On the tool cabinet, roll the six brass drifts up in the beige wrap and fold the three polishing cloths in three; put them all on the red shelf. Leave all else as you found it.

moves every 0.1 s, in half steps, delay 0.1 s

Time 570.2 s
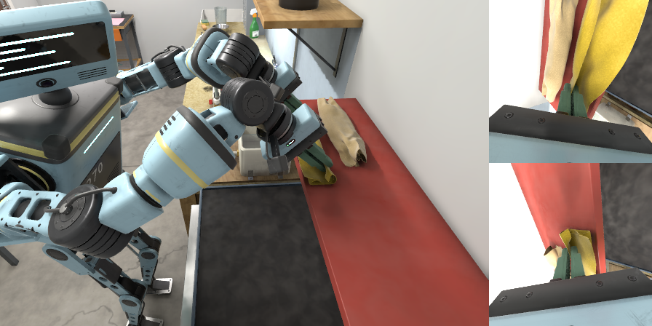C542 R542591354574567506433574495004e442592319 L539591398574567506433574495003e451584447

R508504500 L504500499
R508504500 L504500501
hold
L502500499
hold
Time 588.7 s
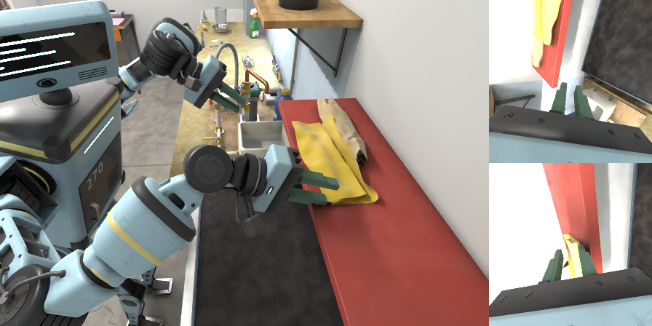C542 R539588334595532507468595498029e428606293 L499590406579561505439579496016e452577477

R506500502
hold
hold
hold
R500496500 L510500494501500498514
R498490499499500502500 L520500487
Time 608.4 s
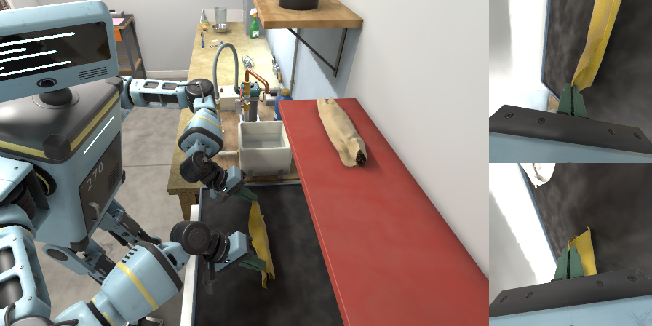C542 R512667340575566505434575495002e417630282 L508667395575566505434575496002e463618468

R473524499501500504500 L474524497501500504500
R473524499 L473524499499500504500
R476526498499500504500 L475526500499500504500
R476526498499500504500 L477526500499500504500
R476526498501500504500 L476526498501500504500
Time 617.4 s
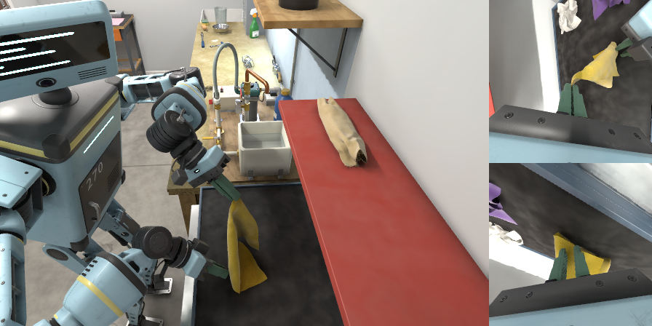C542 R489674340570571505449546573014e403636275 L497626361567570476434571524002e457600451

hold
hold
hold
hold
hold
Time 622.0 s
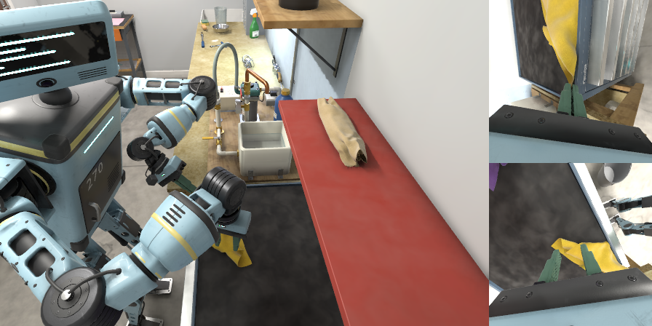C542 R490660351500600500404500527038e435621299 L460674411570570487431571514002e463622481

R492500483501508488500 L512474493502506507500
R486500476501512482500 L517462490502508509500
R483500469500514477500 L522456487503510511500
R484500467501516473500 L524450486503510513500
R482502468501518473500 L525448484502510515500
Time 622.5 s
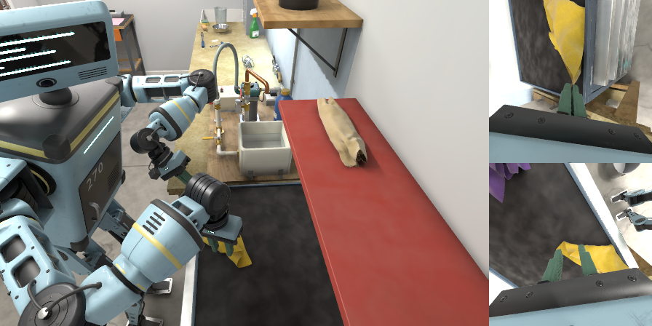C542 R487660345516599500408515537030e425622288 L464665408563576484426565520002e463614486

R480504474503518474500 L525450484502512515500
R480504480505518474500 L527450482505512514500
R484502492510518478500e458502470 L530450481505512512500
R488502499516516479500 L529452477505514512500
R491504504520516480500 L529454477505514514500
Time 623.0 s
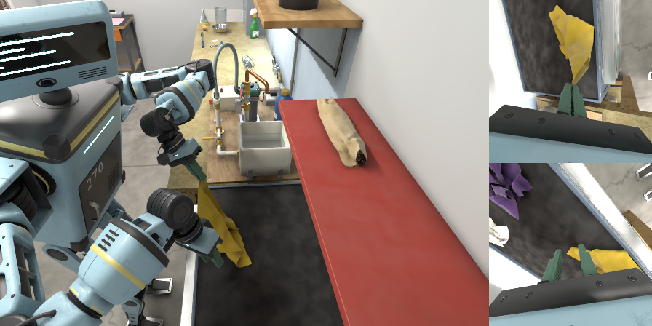C542 R483661340538592501422532553030e413624279 L471652403550584481421554530002e462607488

R488506505521518483500 L529454477507512514500
R488504507521518483500 L529452477507512512500
R489506510520516480500 L529452477505512512500
R489506510520516480500 L530454479505512512500
R489506510519516482500 L531454477507512512500
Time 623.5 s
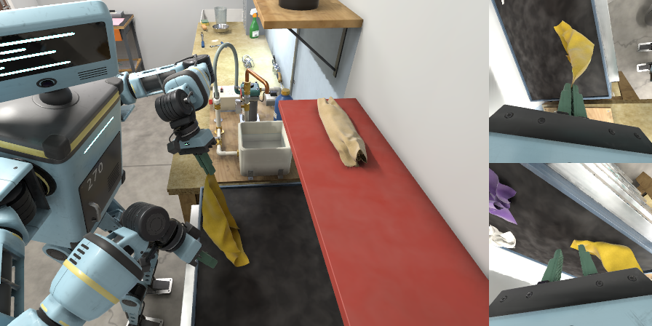C542 R479662342555583510437533571030e403627274 L479639397537591481419541542002e461601483

R491504512521516483500 L531454477507512512500
R491504512522518481500 L531456475507512512500e494474459
R491504512520518480500 L534458474508512510500
R490504514521516483500 L534458474508512508500
R488508524524514486500 L534460474508512508500
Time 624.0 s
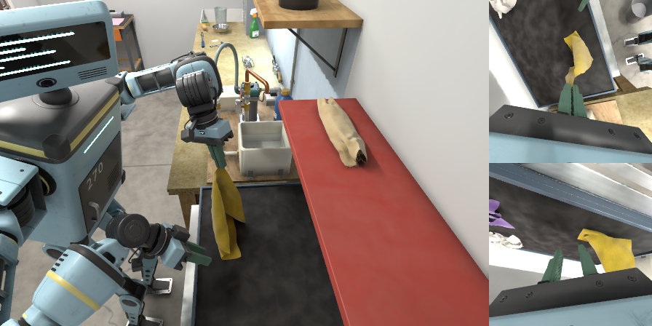C542 R477663345570569515455527585030e396631272 L488626390524596484421529554002e460595470

R487510534526512488500 L534458474506512510500
R488510536525510492500 L531464477506510508500
R492508531522508495500 L526470480507508506500
R498506524516506496500 L521478485505506505500
R502506517511504497500 L513482489
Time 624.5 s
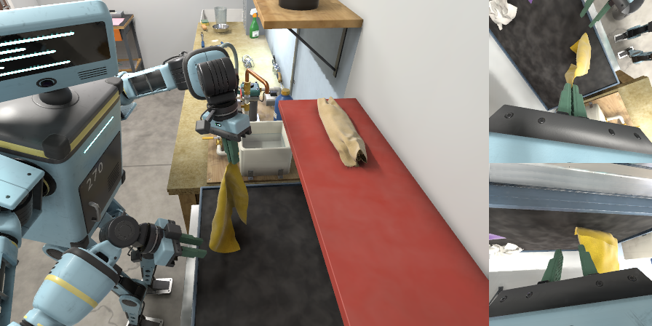C542 R474666353577559522466510593030e396636273 L496617384514598488425519563002e455590454

R502504509507502498500 L507492496502502501500
R499500502
L500500500500500500500
hold
hold
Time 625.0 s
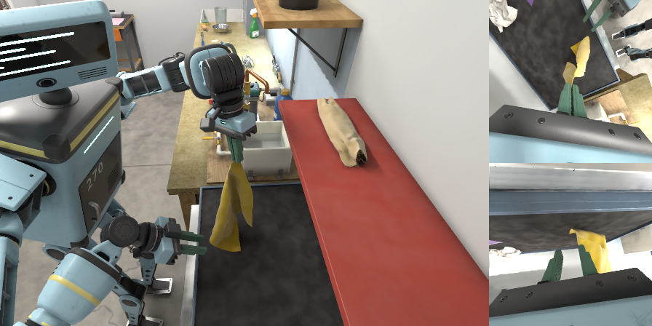C542 R474666355579557523467507594030e396637273 L497615383513598489426517564002e454590451

hold
hold
hold
hold
hold
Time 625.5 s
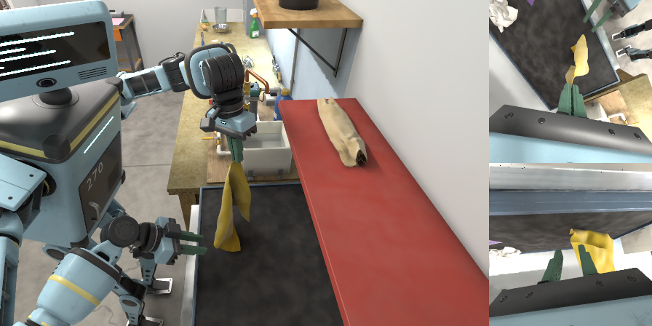C542 R474666355579557523467507594030e396637273 L497615383513598488425517564002e454590452

hold
hold
hold
hold
hold
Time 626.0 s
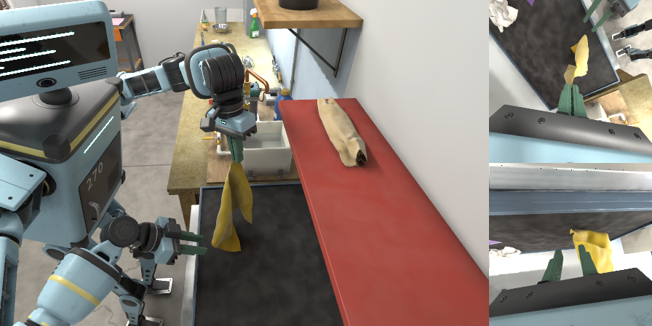C542 R474666355579557523467507594030e396637273 L497615383513598488425517564002e454590452

hold
hold
hold
hold
hold
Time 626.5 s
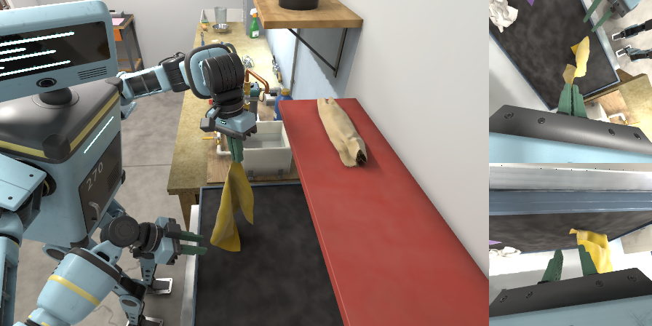C542 R474666355579557523467507594030e396637273 L497615383513598488425517564002e454590452

hold
hold
hold
hold
hold
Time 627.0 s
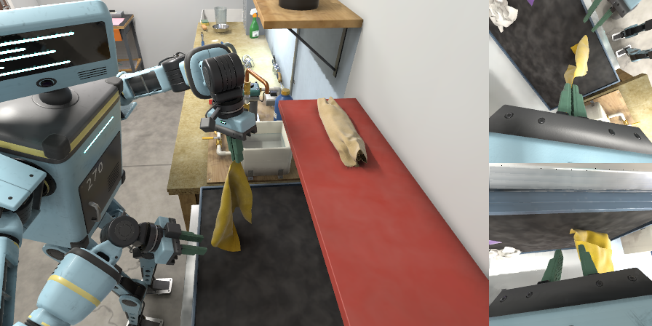C542 R474666355579557523467507594030e396637273 L497615383513598488425517564002e454590452

hold
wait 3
L502498501502506494500
L506496502504510486500
L508494502507514481500
L510494501508518477500
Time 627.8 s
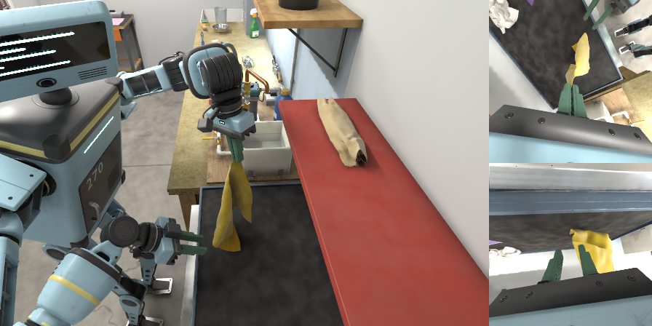C542 R474666355579557523467507594030e396637273 L498614383519598490430521568002e454589453

L510492501507520475500
L510492501507520473500
L510492501507520473500
L510494501507520473500e501486521
Re504494501 L510494501509520473500
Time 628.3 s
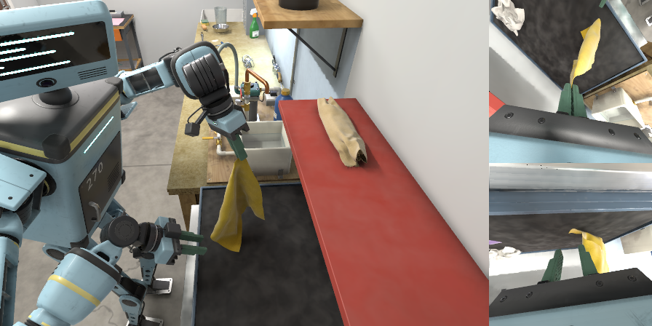C542 R474666355579557523467507594030e396637273 L501612383540591491450530581002e455586458

L508494500511520474500
L506494500513520474500
L508498502515518475500
L508498502517518475500
L506498502517518475500
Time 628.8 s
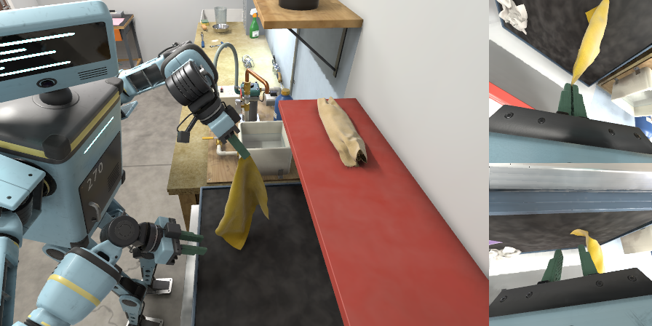C542 R474666355579557523467507594030e396636273 L503611384560580493474529592002e454584462

L506498502517518475500
L506498502517518475500
L504496499517518475500
L504496499517518475500
L504498499515518475500
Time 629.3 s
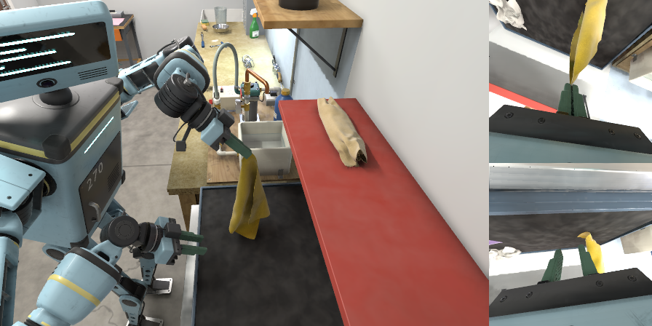C542 R474666355579557523467507594030e396636273 L504610384576565493495516599002e454582464

L504500499515518475500
L504498499514516477500
L504498499513514483500
L502498501509510488500
L500498500507506489500
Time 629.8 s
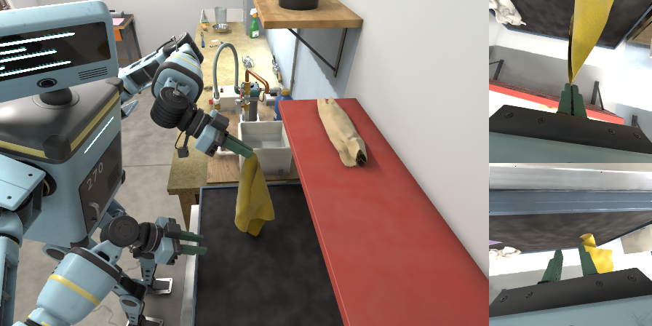C542 R474666355579557523467507594030e396636273 L506610384586550488512502599002e454581467

L500500500503504495500
hold
L500500500500500500500
hold
hold
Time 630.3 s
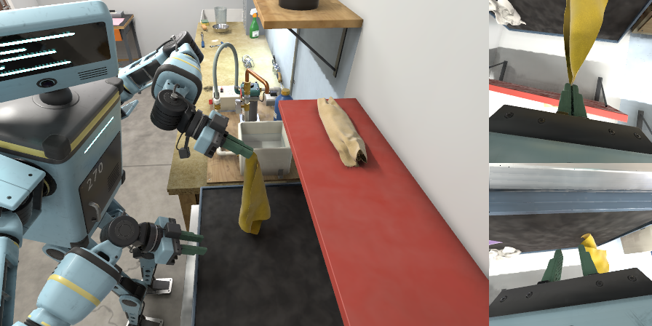C542 R474666355579557523467507594030e396636273 L506610384587547488514500599002e454581467

hold
hold
hold
hold
hold
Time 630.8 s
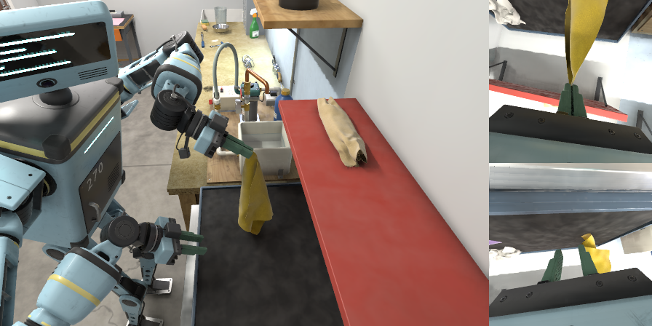C542 R474666355579557523467507594030e396636273 L506610384587547488514500599002e454581467

hold
hold
hold
hold
hold
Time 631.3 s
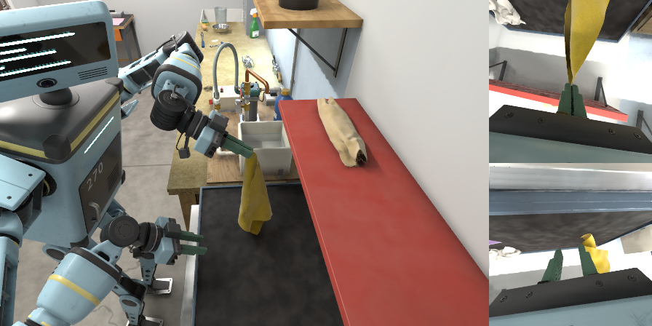C542 R474666355579557523467507594030e396636273 L506610384587547488514500599002e454581467

hold
hold
hold
hold
hold
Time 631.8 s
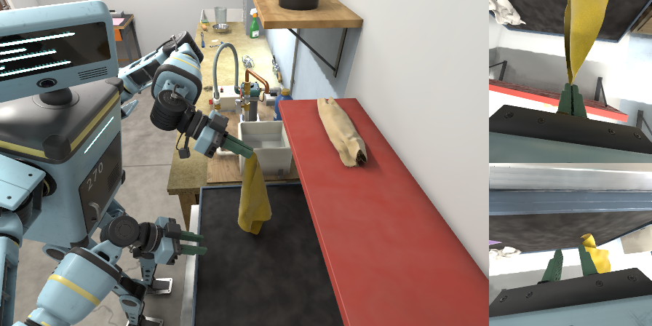C542 R474666355579557523467507594030e396636273 L506610384587547488514500599002e454581467

hold
R501498498500496500500 L501500498500508500500e498494508
R503496495500494500500 L499500496501516502500
R508494494502490499500 L499498496501522502500
R510496492502486499500 L499498496501526502500
R511496489502486501500 L499498496501528502500
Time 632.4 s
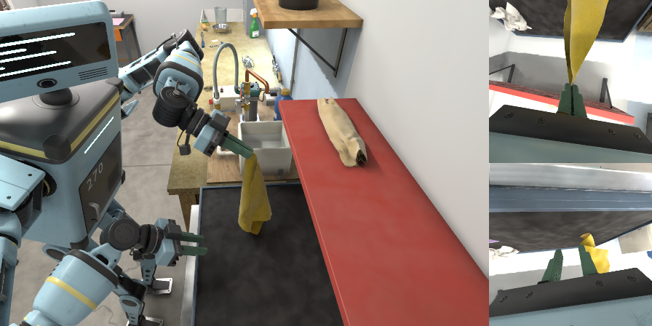C542 R475665354577557528462506592030e393634271 L505610383585548477526499596002e454581473

R511494489504484501500 L500498494501530504500
R513494489504484501500 L500498494503532505500
R513494489504486499500 L497498495503530503500
R511494490504484499500 L497498495501530502500
R511494489502484501500 L497500495501532504500
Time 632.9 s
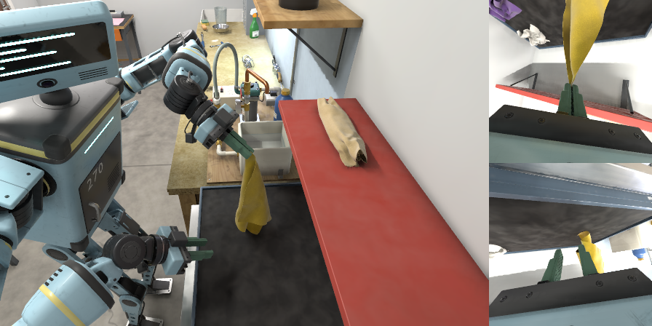C542 R479664351572556541449503586030e388630269 L505609381574552456552498585002e456584482

R514494487502484501500 L497498497503532505500
R513496489504484499500 L497498497503530505500
R511496489504486499500 L497500495501530504500
R511494489502486499500 L497498495501530502500
R511492490502486501500 L497496497501528502500
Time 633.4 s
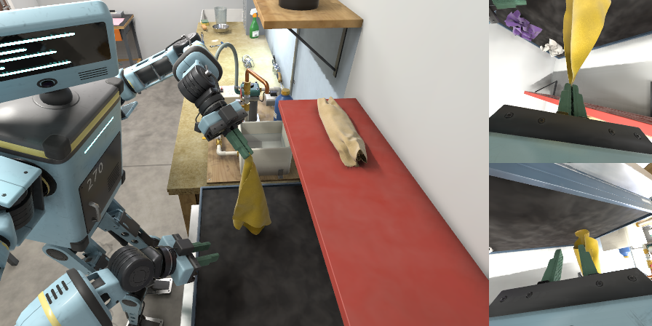C542 R482662348566554552437501578030e387628269 L504609380556556438574499567002e457589489

R508494492502488501500 L496498499501522502500
R506498493502492499500 L498498499501516502500
R503498495502494499500 L499500498499512502500
L499500498500508500500
hold
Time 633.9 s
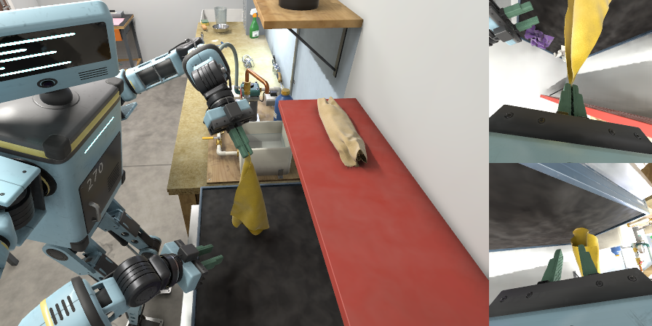C542 R484661346561553559431500572030e387627269 L503609380544557430585500553002e458592490

R502500501
hold
R500500500
hold
hold
hold
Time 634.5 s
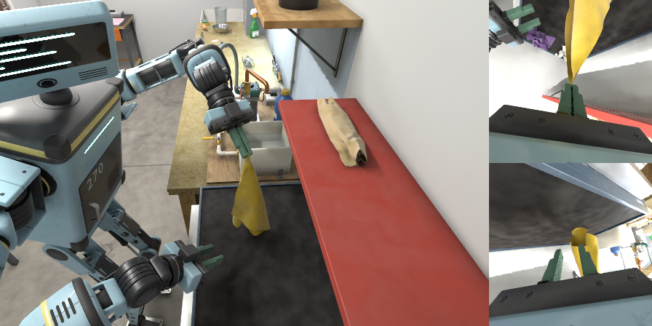C542 R484661346561553559431500572030e387627269 L503609379543557430585500553002e458592490

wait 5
Le507518498
Le512536495
Le514544493
Le513542491
R499502502499502502500 L502502501500496500500e510534492
